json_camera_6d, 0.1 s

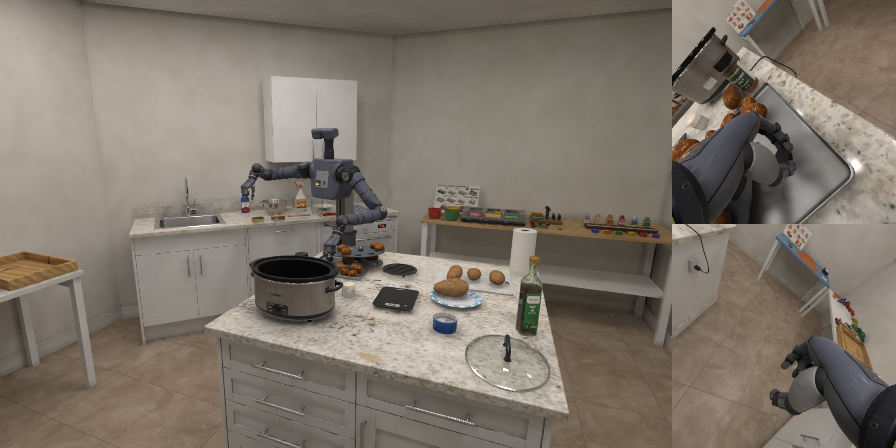R -586 -172 2661, 0 97 23, -50 20 -84, 22, tips 15 21 124, 15 73 126, 7 43 74, -10 40 66, -21 39 59. L -38 192 2256, 0 98 22, 57 -18 80, 17, tips 15 -29 124, 23 -57 123, 6 -66 126, -10 -43 56, -22 -42 50. Base. Camera 715, 0 -97 -22
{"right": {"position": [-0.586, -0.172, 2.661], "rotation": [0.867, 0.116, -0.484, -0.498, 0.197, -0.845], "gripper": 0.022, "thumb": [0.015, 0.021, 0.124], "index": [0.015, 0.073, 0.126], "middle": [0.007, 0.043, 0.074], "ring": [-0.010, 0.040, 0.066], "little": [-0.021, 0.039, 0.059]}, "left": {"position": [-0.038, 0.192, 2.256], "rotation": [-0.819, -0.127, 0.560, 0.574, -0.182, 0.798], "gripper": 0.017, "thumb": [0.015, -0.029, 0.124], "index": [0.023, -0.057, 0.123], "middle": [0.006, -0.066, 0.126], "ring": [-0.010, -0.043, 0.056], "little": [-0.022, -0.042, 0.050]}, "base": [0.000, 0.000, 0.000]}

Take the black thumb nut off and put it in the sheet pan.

{"right": {"position": [-0.586, -0.172, 2.661], "rotation": [0.867, 0.117, -0.484, -0.498, 0.197, -0.845], "gripper": 0.022, "thumb": [0.015, 0.021, 0.124], "index": [0.015, 0.073, 0.126], "middle": [0.007, 0.043, 0.075], "ring": [-0.010, 0.040, 0.066], "little": [-0.022, 0.039, 0.059]}, "left": {"position": [-0.038, 0.192, 2.256], "rotation": [-0.819, -0.127, 0.559, 0.574, -0.182, 0.799], "gripper": 0.003, "thumb": [0.015, -0.033, 0.124], "index": [0.023, -0.056, 0.123], "middle": [0.006, -0.062, 0.125], "ring": [-0.010, -0.043, 0.056], "little": [-0.021, -0.042, 0.051]}, "base": [0.000, 0.000, 0.001]}
